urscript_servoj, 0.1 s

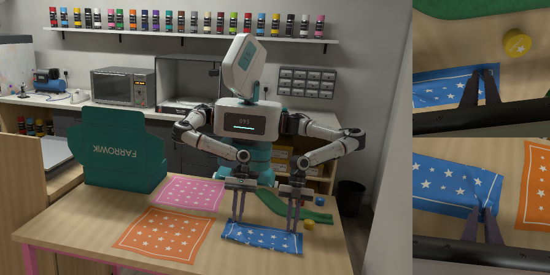R joints 89 5 -103 92 -128 75 91, 547 58 19, 59 5 -80, 9 -100 0, 14. L joints 96 56 -106 108 -113 63 -121, 546 270 19, 43 0 -90, -1 100 0, 12. Torso joints 318. Base. Camera 1704 224 747, -92 -24 -32, -27 96 4
servoj([1.5612, 0.0821, -1.7954, 1.6029, -2.2421, 1.3093, 1.5918]) # right
rq_move(228) # right
servoj([1.6671, 0.9814, -1.8518, 1.8873, -1.9637, 1.1072, -2.1075]) # left
rq_move(230) # left
set_torso([0.318])
set_base([0.000, 0.000, 0.0000])

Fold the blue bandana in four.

servoj([1.5608, 0.0967, -1.7978, 1.6115, -2.2448, 1.3042, 1.5883]) # right
rq_move(203) # right
servoj([1.6672, 0.9929, -1.8540, 1.8920, -1.9745, 1.1063, -2.1106]) # left
rq_move(203) # left
